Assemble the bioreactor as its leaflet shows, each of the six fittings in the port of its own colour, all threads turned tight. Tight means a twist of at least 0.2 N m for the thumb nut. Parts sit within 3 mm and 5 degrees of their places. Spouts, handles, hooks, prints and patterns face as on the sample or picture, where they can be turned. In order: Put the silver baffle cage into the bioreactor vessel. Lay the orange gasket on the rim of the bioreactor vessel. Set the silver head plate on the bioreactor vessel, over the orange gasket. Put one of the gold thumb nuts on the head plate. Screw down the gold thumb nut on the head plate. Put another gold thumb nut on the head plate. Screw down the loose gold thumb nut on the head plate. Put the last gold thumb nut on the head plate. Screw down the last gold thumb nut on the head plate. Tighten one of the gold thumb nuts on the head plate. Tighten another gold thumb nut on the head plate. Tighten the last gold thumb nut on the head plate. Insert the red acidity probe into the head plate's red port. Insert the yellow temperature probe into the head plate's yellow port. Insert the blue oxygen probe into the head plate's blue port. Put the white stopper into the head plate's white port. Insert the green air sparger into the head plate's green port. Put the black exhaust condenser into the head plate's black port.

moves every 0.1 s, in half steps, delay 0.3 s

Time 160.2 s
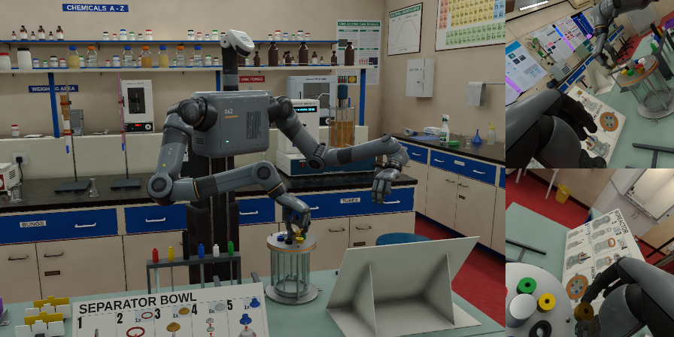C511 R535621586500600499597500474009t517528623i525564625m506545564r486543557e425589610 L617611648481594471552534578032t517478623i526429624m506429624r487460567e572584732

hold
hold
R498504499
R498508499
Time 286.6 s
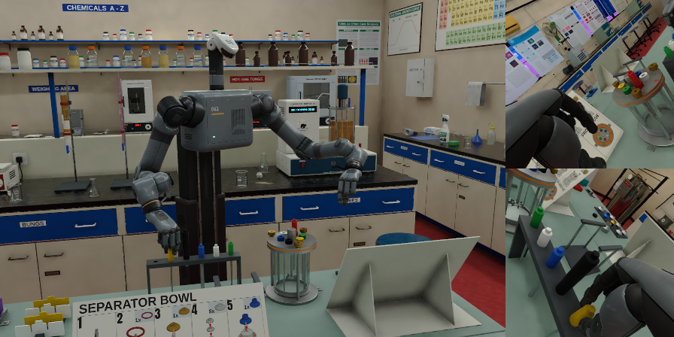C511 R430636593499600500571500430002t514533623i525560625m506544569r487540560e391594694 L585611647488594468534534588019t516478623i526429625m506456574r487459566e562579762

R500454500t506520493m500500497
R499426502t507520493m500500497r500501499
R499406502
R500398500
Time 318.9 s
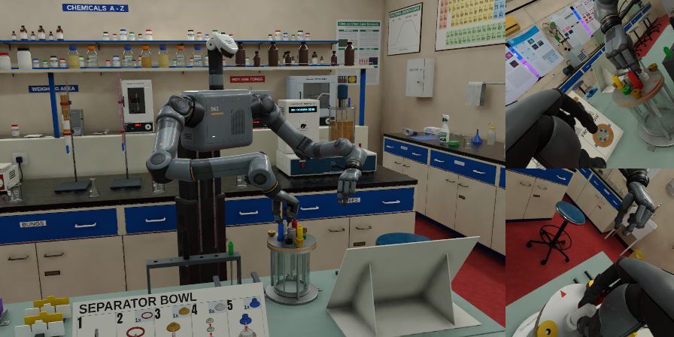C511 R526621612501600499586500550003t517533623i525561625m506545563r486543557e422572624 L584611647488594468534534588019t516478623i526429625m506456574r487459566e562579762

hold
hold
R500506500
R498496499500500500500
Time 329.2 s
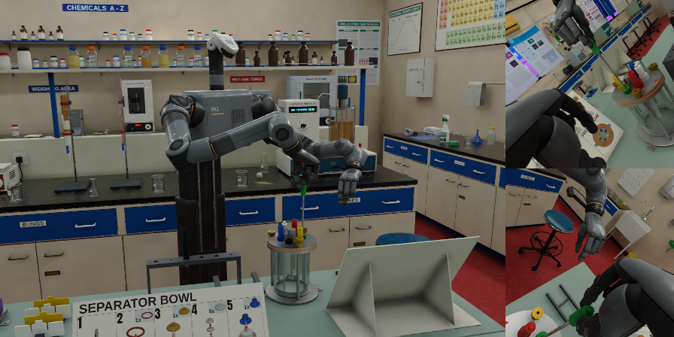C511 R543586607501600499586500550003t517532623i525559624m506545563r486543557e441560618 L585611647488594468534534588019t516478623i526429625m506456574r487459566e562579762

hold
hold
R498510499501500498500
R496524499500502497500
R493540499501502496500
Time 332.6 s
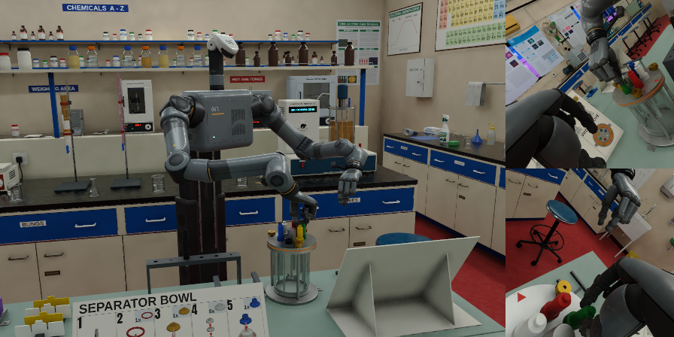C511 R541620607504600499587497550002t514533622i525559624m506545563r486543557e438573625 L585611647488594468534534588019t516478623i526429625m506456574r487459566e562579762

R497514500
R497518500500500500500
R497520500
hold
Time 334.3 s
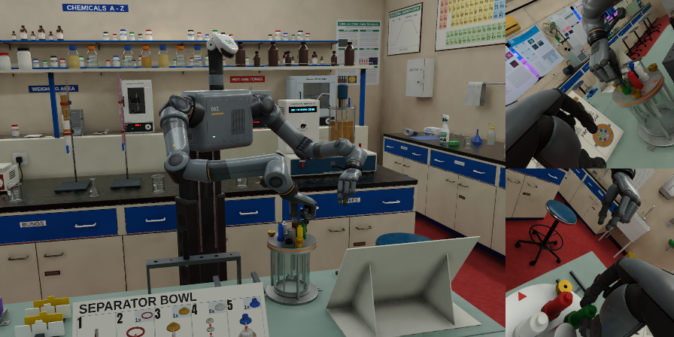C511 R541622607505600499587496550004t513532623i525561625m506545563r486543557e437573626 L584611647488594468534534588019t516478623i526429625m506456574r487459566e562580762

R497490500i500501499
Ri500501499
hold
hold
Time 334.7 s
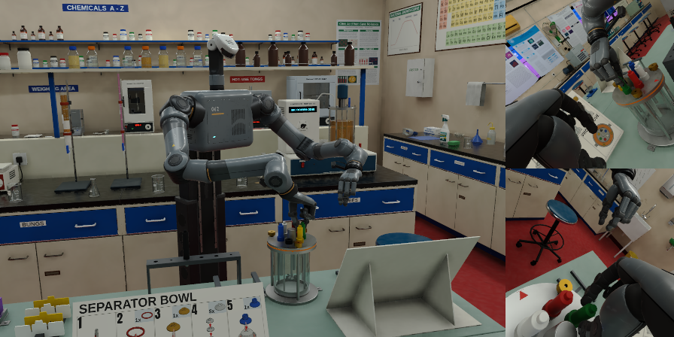C511 R541620607505600499587496550009t513529623i525564625m506545563r486543557e437573625 L585611647488594468534534588019t516478623i526429625m506456574r487459566e562579762

R500478500i500499500
R497458500
R483452499501502493500
R460456495501502486500t501496500i500504500m500499504r500499504
R430464491499506479500t502495501i500506501m500499507r500498506
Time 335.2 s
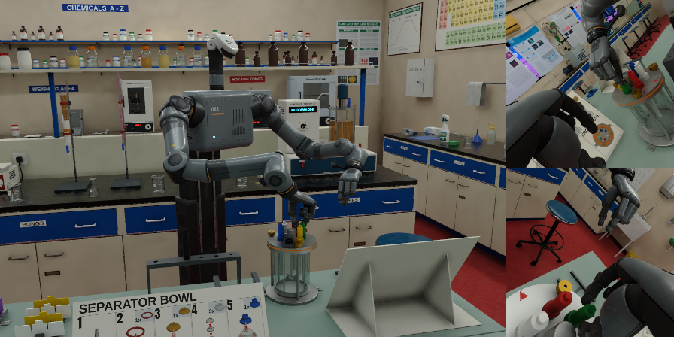C511 R541617607505600499587496550009t513529623i525564624m506545563r486543557e436572624 L585611647488594468534534588019t516478623i526429625m506456574r487459566e562579762

R404470488497510472500t502495501m500499508r500498507
R390476489497516472500t502497501m500500506r500499505
R390482489496520473500m500500504r500500504
R390488489495526478500m500500503r500500502
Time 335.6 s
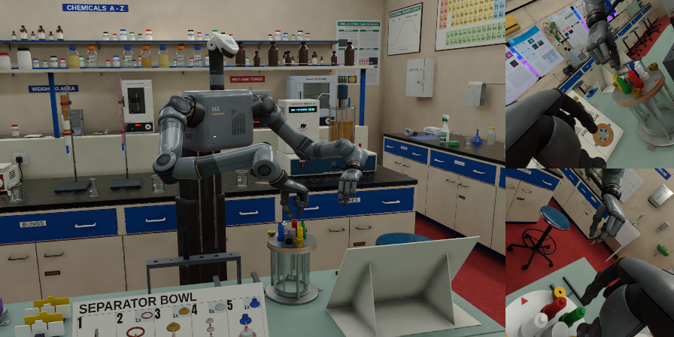C511 R531608606517599498587486547014t515525623i525568625m506543569r487541561e417575626 L585611647487594468534534588019t516478623i526429625m506456574r487459566e562579762

R392492489496530483500
R398494489496534489500r500500501
R401498488499536494500
R408500489500538500500
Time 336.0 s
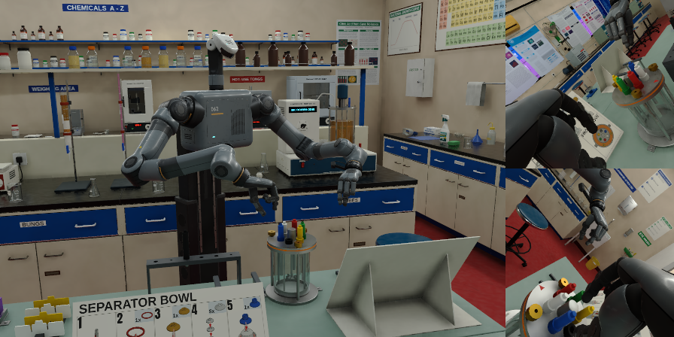C511 R507604603534594490590471533017t516523624i526569625m506543574r487540566e389575640 L584611647488594468534534588019t516478623i526429625m506456574r487459566e562579762

R415502490502538504500
R422502491505536507500e460498571
R426504489506536508500
R431506490511536509500
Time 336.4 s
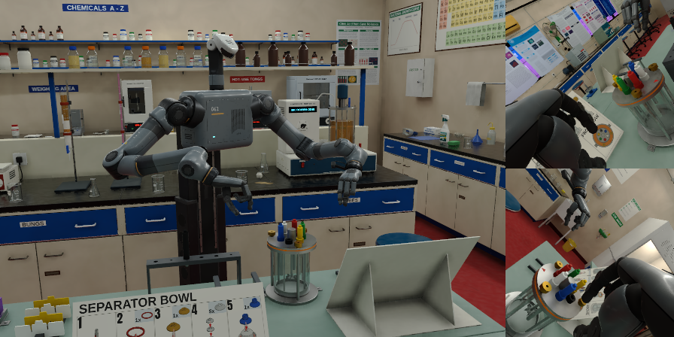C511 R486603601533592479595468508017t516523624i526569625m506543575r487541567e372573656 L584611647488594468534534588019t516478623i526429625m506456574r487459566e562579762

R432508491512536510500
R434510489512534510500
R435512491514532511500
R436514489517532511500
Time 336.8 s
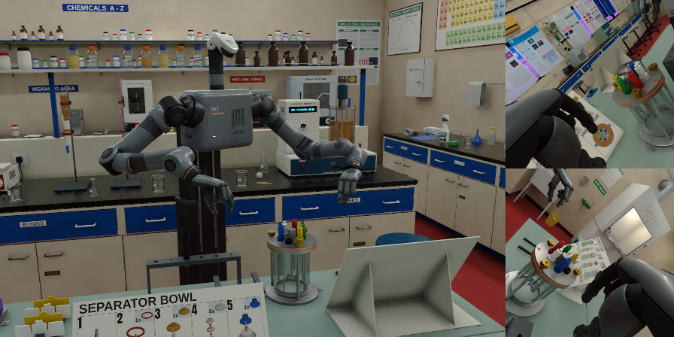C511 R470604599522595478595474481017t516523624i526569625m506543575r487541567e367573669 L585611647488594468534534588019t516478623i526429625m506456574r487459566e562579762

R439516489517532511500
R439524489518530512500
R441532490520530511500
R454540490516524508500
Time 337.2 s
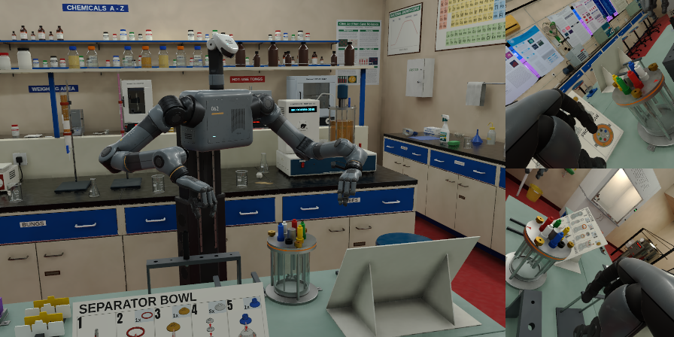C511 R456607597510598485588484456017t516523624i526569625m506543575r487541567e365572675 L584611647488594468534534588019t516478623i526429625m506456574r487459566e562579762

R467548493512518507500
R484550497507510504500
R496542499
R502524501
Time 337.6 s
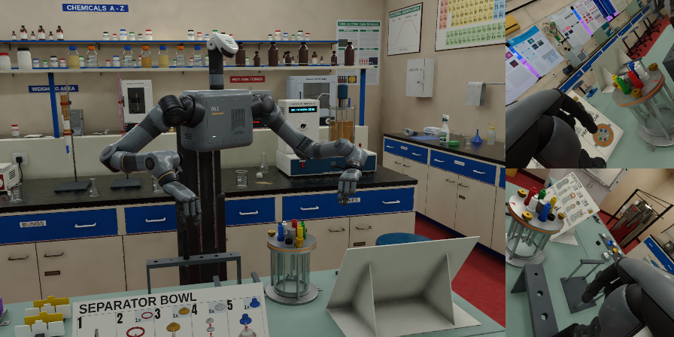C511 R444614595501600497579497438017t516523624i526569625m506543575r487541567e365573678 L584611647488594468534534588019t516478623i526429625m506456574r487459566e562579762

R502508501
hold
hold
R497500497499498502500t501503499i500497499
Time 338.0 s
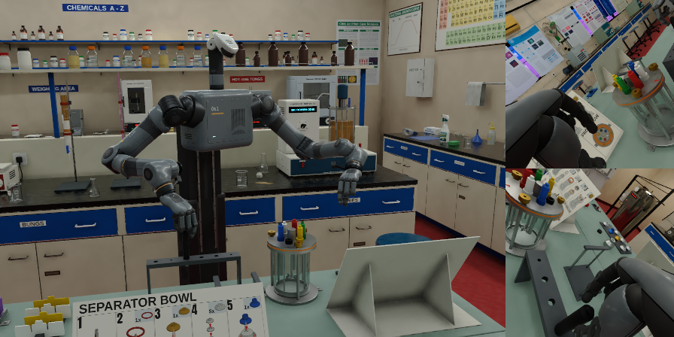C511 R443622595501600499577499436017t516523624i526569625m506543575r487541567e366574679 L585611647488594468534534588019t516478623i526429625m506456574r487459566e562579762

R495500496t501508498i499492498m500500499r500500498
Rt500505500i499495500m500501500r500499500
hold
Rt500501501i500503501m500500501r500500501
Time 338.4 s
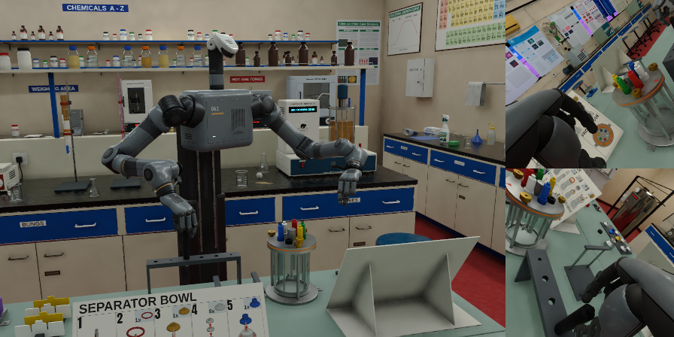C511 R442622595500600499577499437012t517526623i525566624m506543575r487541567e366574678 L585611647488594468534534588019t516478623i526429625m506456574r487459566e562579762

Rt500503500
Rt500504500
Rt500505500
Rt500504500
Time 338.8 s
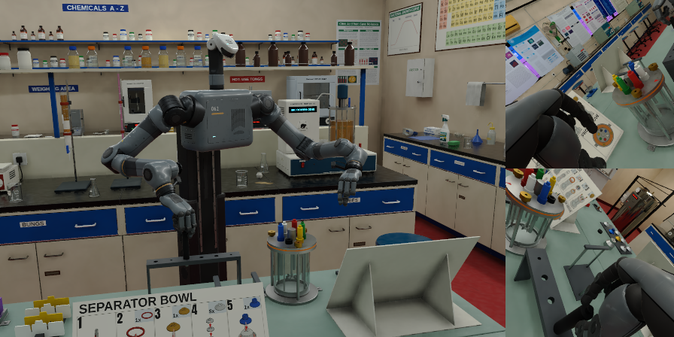C511 R442622595500600499577499437009t517529624i525566625m506544575r487540567e366574678 L585611647488594468534534588019t516478623i526429625m506456574r487459566e562579762

Rt501500500i500499500
Rt501507498i499491498m500500498r500500499
Rt502514495i499483495m500500497r500500497
Rt502520492i498480492m500500497
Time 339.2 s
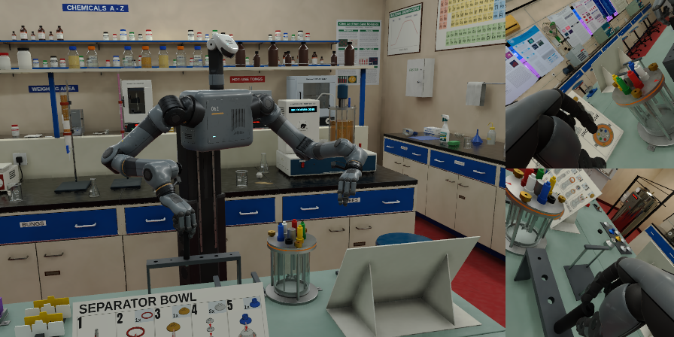C511 R442622595500600499577499437006t517532624i525567625m506544575r487540567e366574678 L585611647488594468534534588019t516478623i526429625m506456574r487459566e562579762

Rm500500497r500500497
Rt504519493i499481493m500500497r500500497
Rm500500497r500500497
R500498500m500500497r500500497
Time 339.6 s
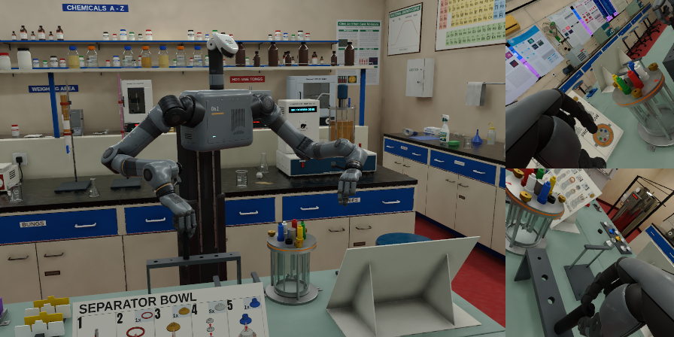C511 R442622595500600499577499437003t514534622i525564624m506544572r487540564e366574679 L585611647488594468534534588019t516478623i526429625m506456574r487459566e562579762

hold
R500494500t506519494m500500497r500500497
R500476500
R503458500m500500497r500501498
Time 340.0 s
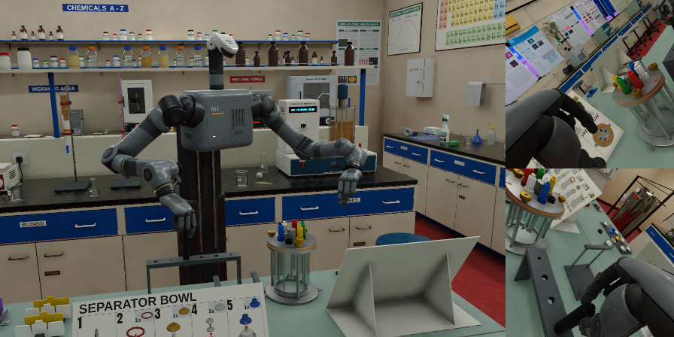C511 R442622595500600499577499436003t514534623i525564624m506544568r487540560e366574678 L585611647488594468534534588019t516478623i526429625m506456574r487459566e562579762

R511448496
R522446489
R548448480t506519493i498480493m500501499r500501499
R574452473
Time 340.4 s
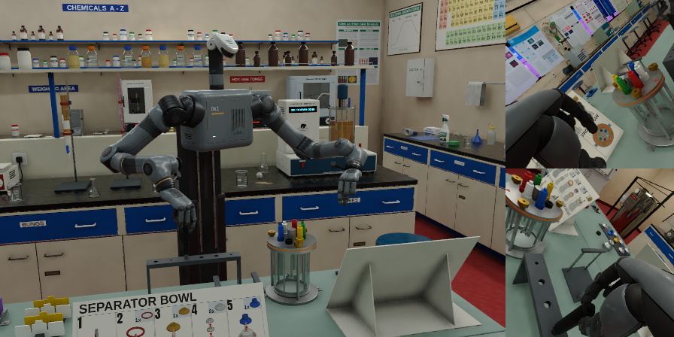C511 R443614594500600499577499436003t514534623i525564625m506544565r487541558e365572676 L584611647488594468534534588019t516478623i526429625m506456574r487459566e562579762

R591456468
R597460473e558518410
R601462482500500500500
R603466489
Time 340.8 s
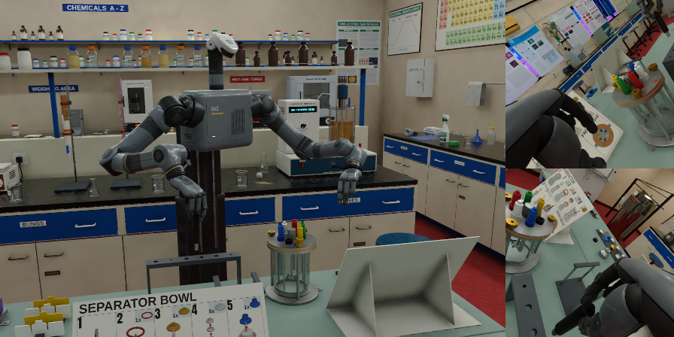C511 R457604589500600499577499436003t515534623i525564625m506545564r487542557e371574661 L584611647488594468534534588019t516478623i526429625m506456574r487459566e562579762

R603470491
R603472497
R606474504t507519493r500501500
R606478510
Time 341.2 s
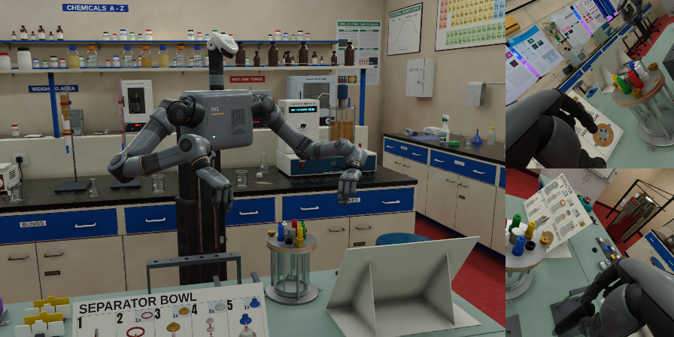C511 R479597586500600499577500436003t515534623i525564625m506545564r487542557e386577643 L585611647488594468534534588019t516478623i526429625m506456574r487459566e562579762

R605482517
R605486524
R602490530
R599496534
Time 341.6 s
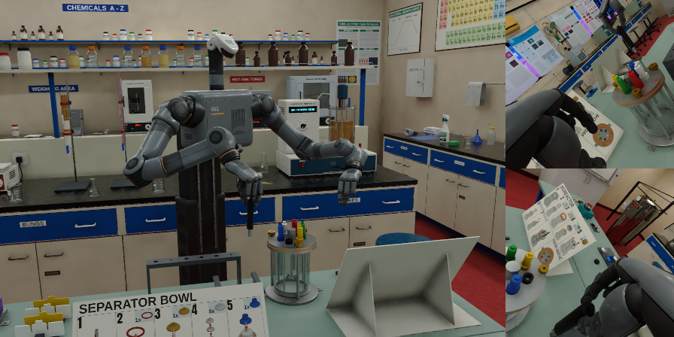C511 R502592587500600499577500436004t516534623i525564625m506545564r486543557e405577632 L585611647488594468534534588019t516478623i526429625m506456574r487459566e562579762

R583508535
R564518529
R536526519
R512530507
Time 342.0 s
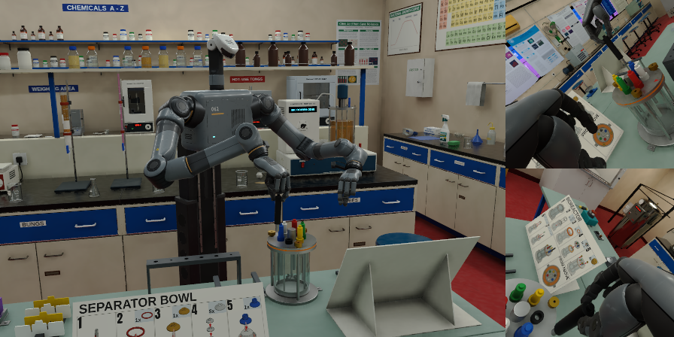C511 R523592594500600499577500436004t516534623i525564625m506545564r486543557e423578628 L585611647488594468534534588019t516478623i526429625m506456574r487459566e562579762

R499522502
hold
hold
hold
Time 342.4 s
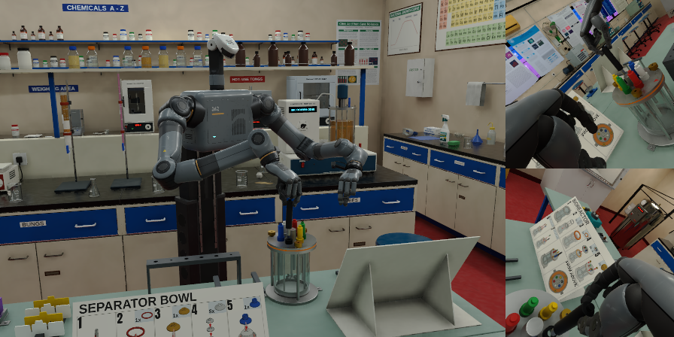C511 R528598596500600499577499436004t516534623i525564625m506545564r486543557e426579630 L585611647488594468534534588019t516478623i526429625m506456574r487459566e562579762

hold
R502504501
R502508501
R503510503
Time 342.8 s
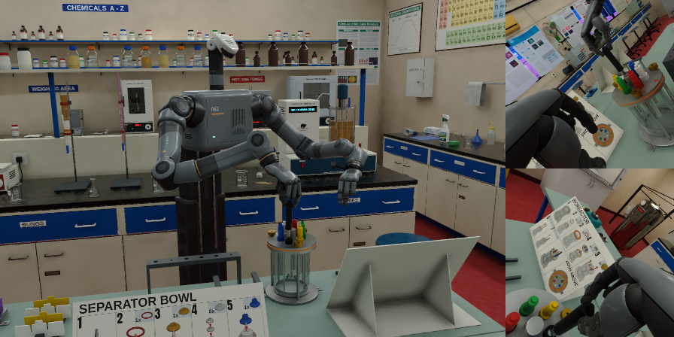C511 R528598596500600499577499436004t516534623i525564625m506545564r486543557e425579630 L585611647488594468534534588019t516478623i526429625m506456574r487459566e562579762

R502510501
R502510501
R500510500
R500510500
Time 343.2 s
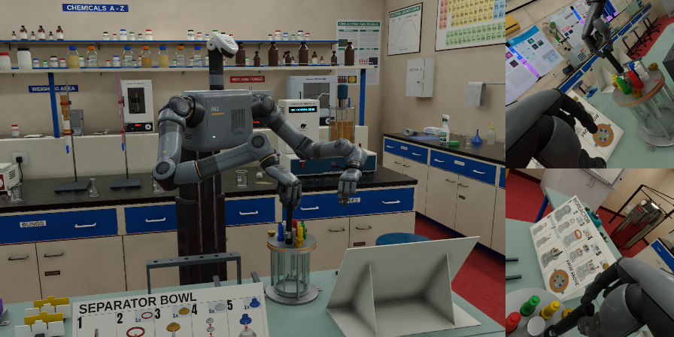C511 R528600596500600499577499436004t516534623i525564625m506545564r486543557e426580631 L585611647488594468534534588019t516478623i526429625m506456574r487459566e562579762

R499510502
R499512502
R500510500
hold
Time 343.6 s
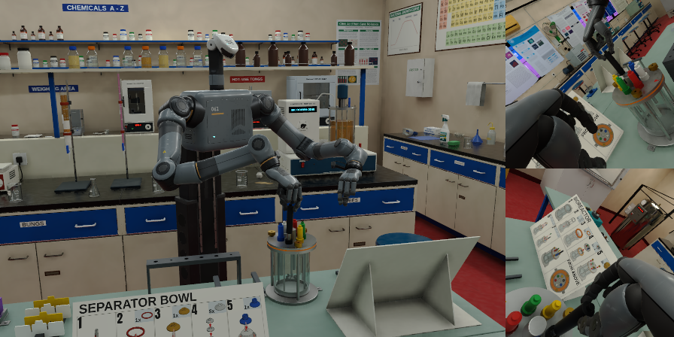C511 R529602596500600499577499436003t516534623i525564625m506545564r486543557e425580631 L584611647488594468534534588019t516478623i526429625m506456574r487459566e562579762

R500500500
hold
hold
R498500499
hold
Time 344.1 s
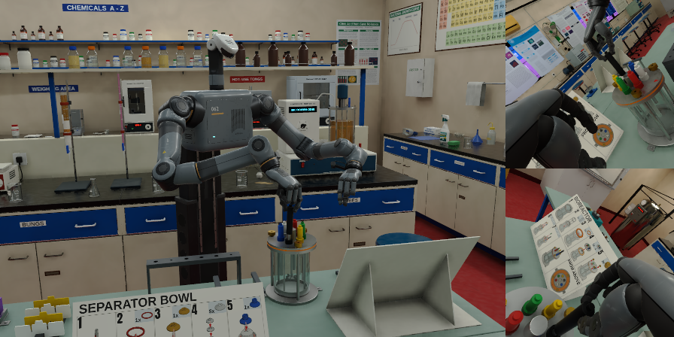C511 R529602596500600499577499436003t516534623i525564625m506545564r486543557e425581631 L585611647488594468534534588019t516478623i526429625m506456574r487459566e562579762

hold
R500508500t507521492i498478490
R497514500t507522492i498476490
R496522502t507523491
R496526502
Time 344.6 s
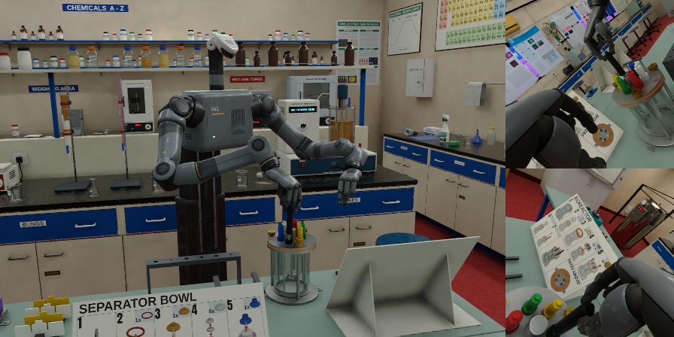C511 R529602596500600499577499436003t516534623i525564625m506545564r486543557e425581631 L585611647488594468534534588019t516478623i526429625m506456574r487459566e562579762

R494530501
R496532499
R496530499
R496526502
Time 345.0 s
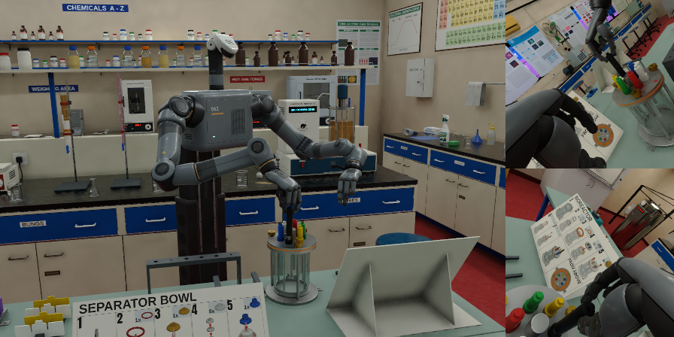C511 R528604597501600499577498436003t516534623i525564625m506545564r486543557e424582632 L584611647488594468534534588019t516478623i526429625m506456574r487459566e562579762

R497520500
R497518500
hold
hold
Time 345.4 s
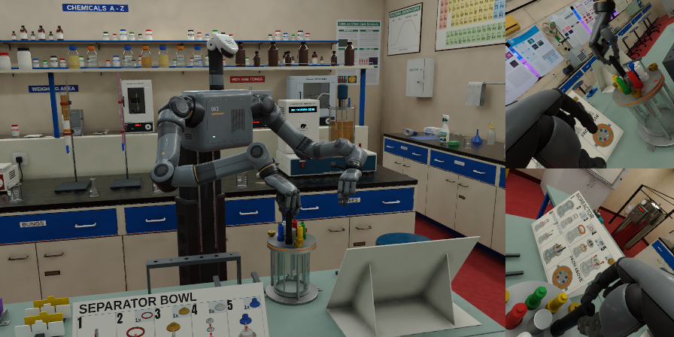C511 R528607597501600498577498436003t516534623i525564625m506545564r486543557e423582633 L584611647488594468534534588019t516478623i526429625m506456574r487459566e562579762

R500506500
R500494500500500500500
R500494500
R500494500
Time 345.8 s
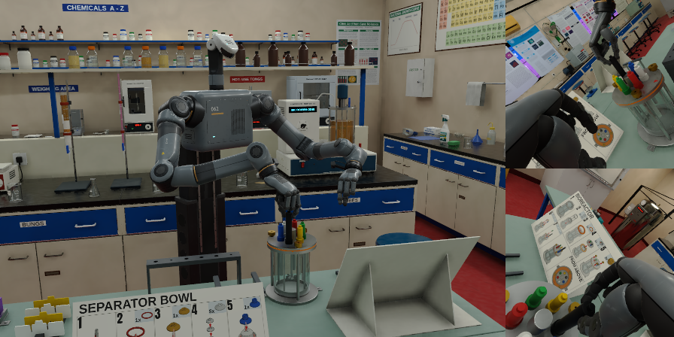C511 R527607597501600498577498436003t516534623i525564625m506545564r486543557e423582633 L584611647488594468534534588019t516478623i526429625m506456574r487459566e562579762

hold
hold
R500498500t505518494i498482493
Rt502506498i499494498
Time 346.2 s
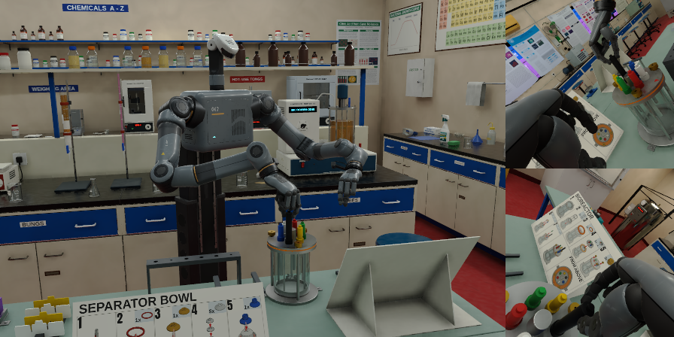C511 R528607596501600498577498436004t516534623i525564625m506545564r486543557e423582633 L585611647488594468534534588019t516478623i526429625m506456574r487459566e562579762

Rt500499500i500501500
Rt500499500i500501500
Rt500498500i500501500
Rt500498500i500502500
Rt500497500i500503500
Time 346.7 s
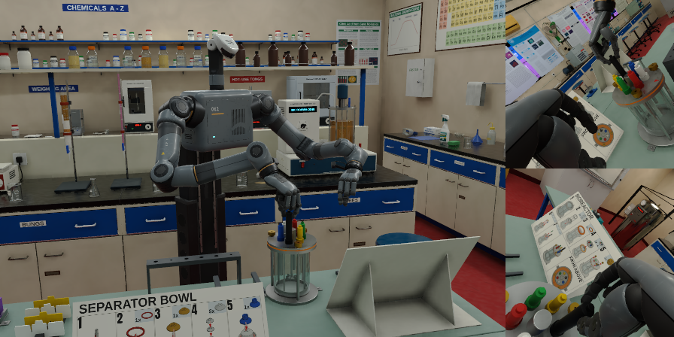C511 R528607596502600498577498436007t516532623i525566625m506545564r486543557e423582633 L585611647488594468534534588019t516478623i526429625m506456574r487459566e562579762

hold
Rt501496500i500500499m500499504r500498504
Ri500498500m500500506r500498506
R499496502m500500506r500498507
R499478502m500500506r500499505
R497454500t500499500m500499505r500500504
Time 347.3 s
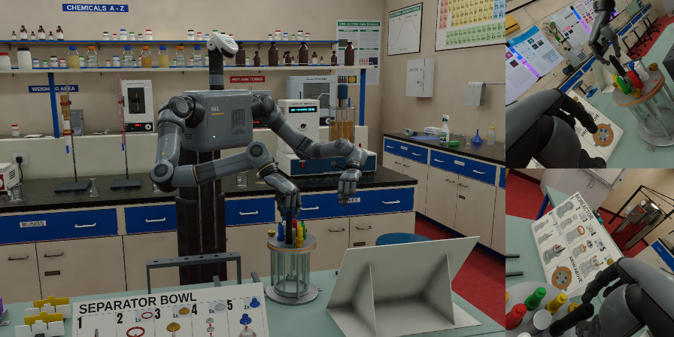C511 R528607596501600498577498436012t517527623i525568624m506544567r487541560e423582633 L585611647488594468534534588019t516478623i526429625m506456574r487459566e562579762

R484434497497494497500r500500502
R465424495495488496500m500500502
R444418493495482493500
R430416491495476491500
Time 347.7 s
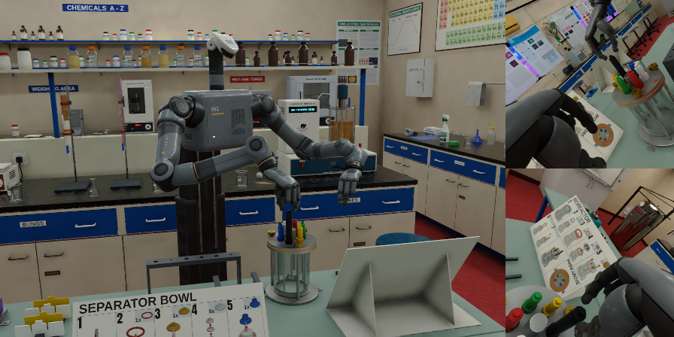C511 R526598596502600497578497438013t517526623i525567625m506543574r487540566e423580631 L585611647488594468534534588019t516478623i526429625m506456574r487459566e562579762

R424420489493472486500r500500501
R421424489491468485500
R416426488494466485500
R415428487494466485500
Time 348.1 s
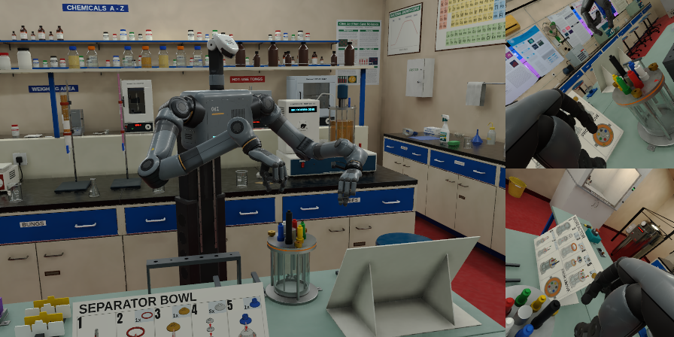C511 R513580594510599493587488452013t517526623i525567625m506544575r487540566e409576630 L584611647488594468534534588019t516478623i526429625m506456574r487459566e562579762

R413434486496466483500
R412440484497468485500
R413450483499472486500
R419464485500476487500
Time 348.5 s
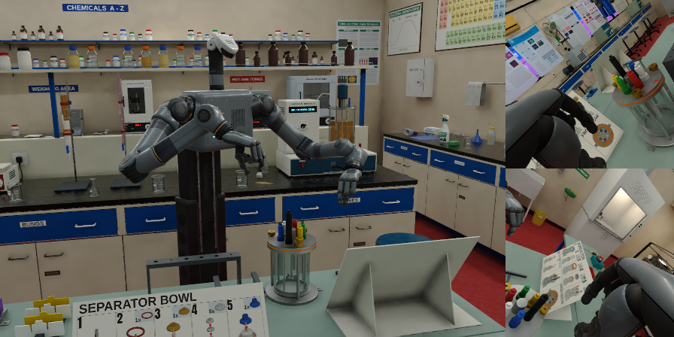C511 R498566592522597492593477472013t517526623i525567625m506544575r487540567e397573632 L585611647488594468534534588019t516478623i526429625m506456574r487459566e562579762

R442488489500484490500
R467508493501490496500
R485514496
hold
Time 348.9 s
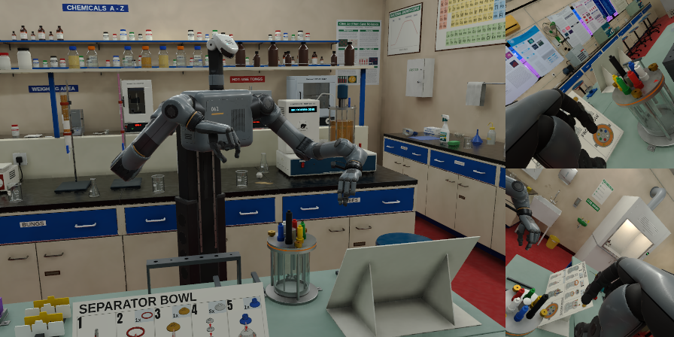C511 R479557589534594495594466492013t517526623i525567625m506544575r487540567e387573639 L584611647488594468534534588019t516478623i526429625m506456574r487459566e562579762

hold
hold
hold
hold
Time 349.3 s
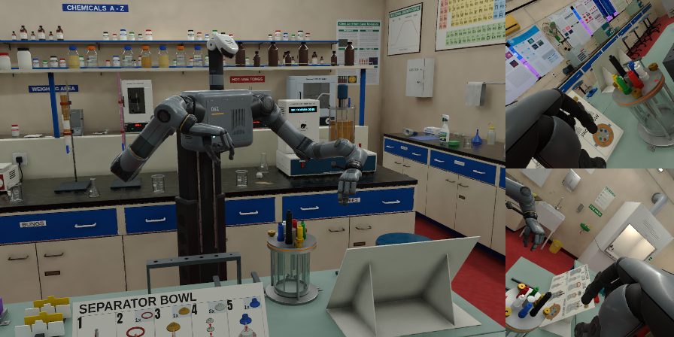C511 R477559589534594497594466494013t517526623i525567625m506544575r487540567e387574640 L585611647488594468534534588019t516478623i526429625m506456574r487459566e562579762

hold
hold
hold
hold
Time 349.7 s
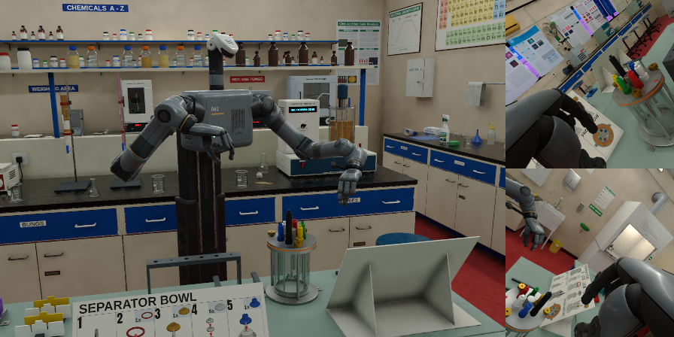C511 R477559589534594497594466494013t517526623i525567625m506544575r487540567e387574640 L584611647488594468534534588019t516478623i526429625m506456574r487459566e562579762

hold
hold
hold
hold
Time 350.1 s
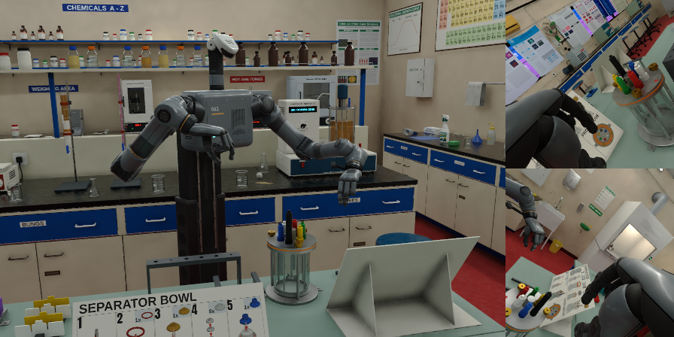C511 R477559589534594497594466494013t517526623i525567625m506544575r487540567e387574640 L585611647488594468534534588019t516478623i526429625m506456574r487459566e562579762

done
